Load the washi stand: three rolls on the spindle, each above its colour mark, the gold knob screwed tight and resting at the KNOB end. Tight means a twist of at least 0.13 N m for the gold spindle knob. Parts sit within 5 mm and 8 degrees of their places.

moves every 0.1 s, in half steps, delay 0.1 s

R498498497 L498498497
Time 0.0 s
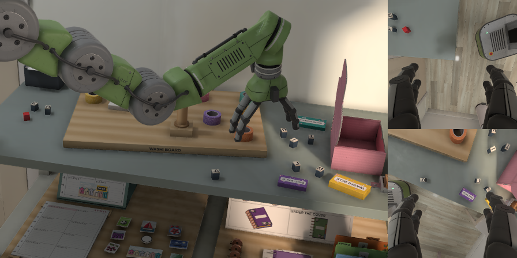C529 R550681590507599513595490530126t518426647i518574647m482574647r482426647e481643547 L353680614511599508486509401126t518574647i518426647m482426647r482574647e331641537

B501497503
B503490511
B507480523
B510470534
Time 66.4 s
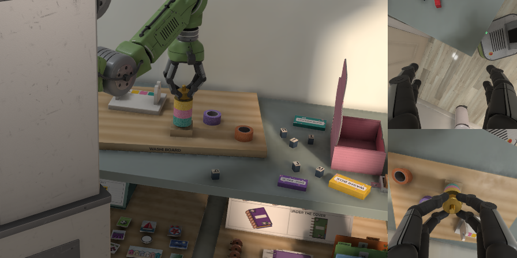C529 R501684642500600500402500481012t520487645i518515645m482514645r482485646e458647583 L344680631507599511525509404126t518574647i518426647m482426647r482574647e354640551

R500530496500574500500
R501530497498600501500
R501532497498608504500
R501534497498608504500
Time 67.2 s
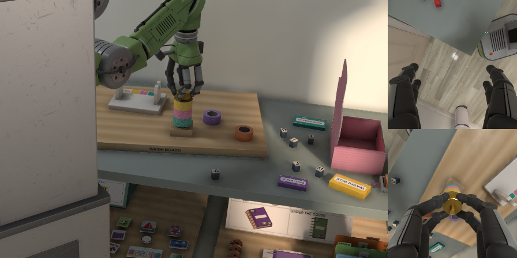C529 R501685642501600502462499592011t520488644i518515645m482514644r482486645e457639581 L344680630507599512525509404126t518574647i518426647m482426647r482574647e354640551

R498538497498608504500
R498536497498610504500
R508504505500478500500
hold
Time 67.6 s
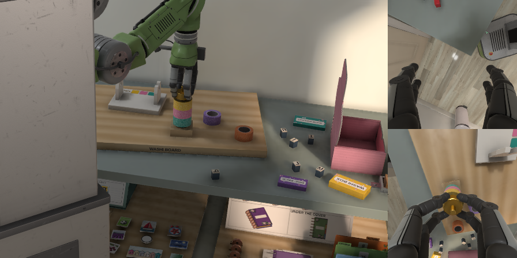C529 R501685642501600501530499595011t521489644i518516644m482515644r482486645e457639581 L344680630507599512525510404126t518574647i518426647m482426647r482574647e354640551

hold
hold
hold
R499508498500500500500
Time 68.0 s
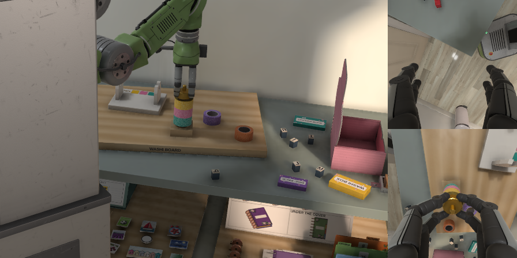C529 R501685642500600501501499600011t521488644i518515645m482514644r482486645e457639581 L344680630507599511525509404126t518574647i518426647m482426647r482574647e354640551

R500506500
R499504498
R501502497
R500500496
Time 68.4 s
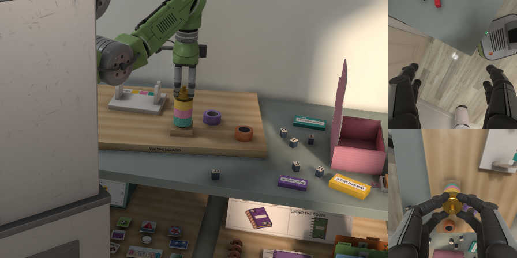C529 R501685642500600501500499600011t521488644i518515645m482514644r482486645e457639581 L344680631507599511525509404126t518574647i518426647m482426647r482574647e354640551

hold
hold
R498502497500512500500e501510502 Le500498500
R495506496498526501500e501516502 Le500496500
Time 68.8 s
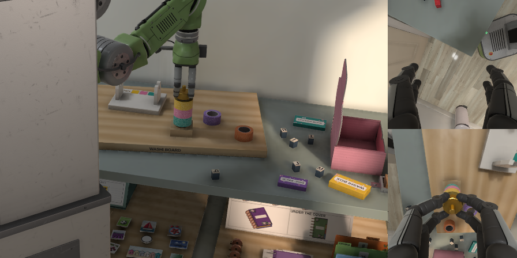C529 R501685642500600501501499600011t521488644i518515645m482514644r482486645e457640581 L344680631507599511525509404126t518574647i518426647m482426647r482574647e354640551

R497508495498544501500
R497512495498560501500
R497512495499578503500
R497512495499584503500
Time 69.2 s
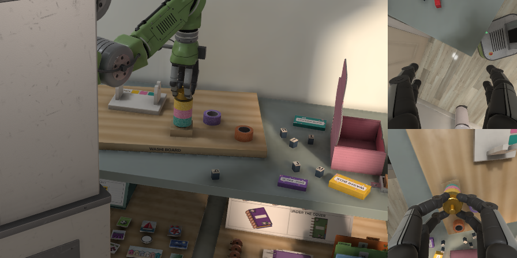C529 R501685642501600500536499593011t521488644i518515645m482514644r482486645e457639581 L344680630507599511525509404126t518574647i518426647m482426647r482574647e354639551

R497512495498556501500
hold
hold
R498512497499502503500
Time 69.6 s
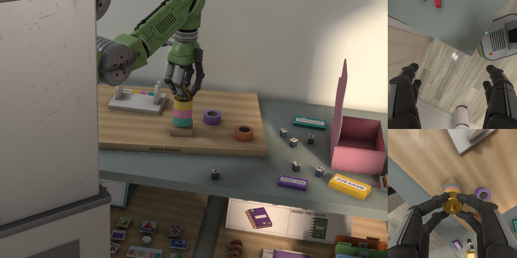C529 R501685642501600500564499577011t521488644i518515645m482514644r482486645e456639581 L344680630507599511525509404126t518574647i518426647m482426647r482574647e354639551

hold
hold
R495514496498528501500e500520500 Le500498500
R495518496498560501500
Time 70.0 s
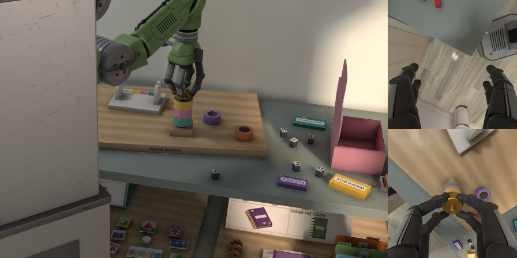C529 R501685642500600500566499575011t521488644i518515645m482514644r482486645e457640581 L344680630507599511525509404126t518574647i518426647m482426647r482574647e354639551

R498520497499584503500
R498522497499600503500
R496522498499608503500
R496522498499608503500
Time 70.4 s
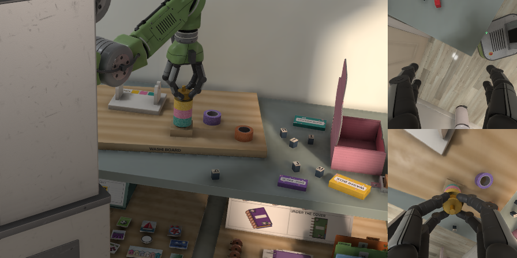C529 R501685642501600500599499510011t521488644i518516645m482514644r482486645e457640582 L344680630507599512525509404126t518574647i518426647m482426647r482574647e354639551

R498522497499604503500
R499522498499596503500
R499522498499582503500
R499522498499566503500
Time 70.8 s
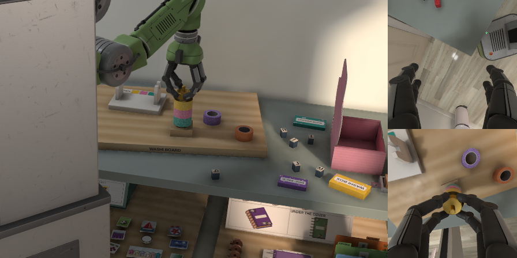C529 R501685642500600500587500450011t521488644i518515644m482514644r482486645e457640582 L344680630507599512525509404126t518574647i518426647m482426647r482574647e354639551

R499522498498548501500
R499522498498530501500
R499522498501514502500
R499522498501506502500
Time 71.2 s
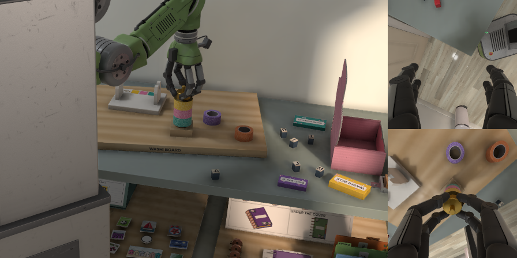C529 R501685642500600500568500427011t521488644i518515644m482514644r482486645e457640582 L344680630507599512525509404126t518574647i518426647m482426647r482574647e354639551

hold
hold
R499516498t498517492i500472487m500474487r500528486
R499512498t499506498i500490497m500490497r500510497
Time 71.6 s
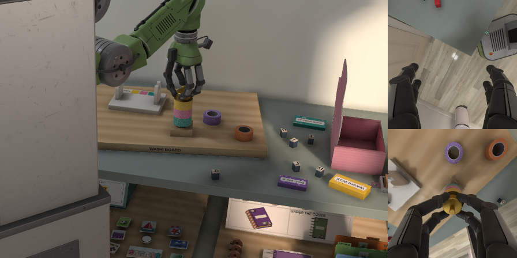C529 R501685642500600501567500426011t521488644i518515644m482514644r482486645e457640581 L344680630507599512525509404126t518574647i518426647m482426647r482574647e354639551

R499508498t500499500i500500501m500500501r500499500
R498504497t500499500i500501500m500501500
R498500497t500499500i500501500m500501500r500499500
R498496497498492501500t500498500i500502500m500501500r500499500e502512503 Le500498500
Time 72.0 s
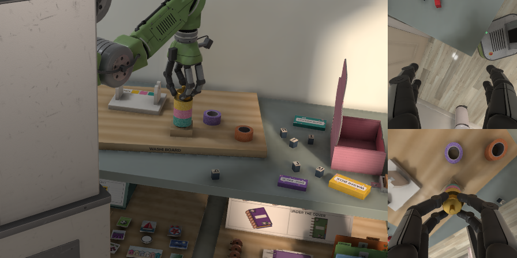C529 R501685642500600500567500426015t521486645i518517645m482516645r482484646e457641581 L344680631507599511525509404126t518574647i518426647m482426647r482574647e354639551

R500496496500452500500t499494500i500506500m500505500r500493500
R501494497500406500500t498487501i500512501m500512501r500488500
R501492497500386500500t498485501i500512501m500513501r500486500
R499494498500382500500t497489501i500506501m500508501
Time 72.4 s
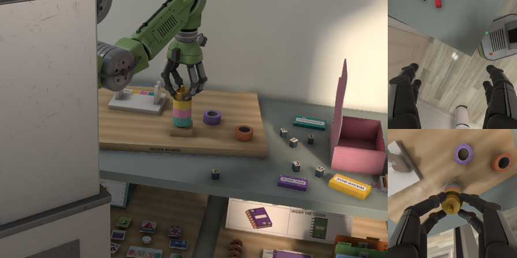C529 R501684642500600500593500464031t520477645i518525646m482523645r482476646e457644583 L344680631507599511525509404126t518574647i518426647m482426647r482574647e354639551

R499496498501382502500t499497501r500497501
R499498498501380502500t499501501r500501501
R500500496500380500500
R501498497500380500500r500502500e500504500
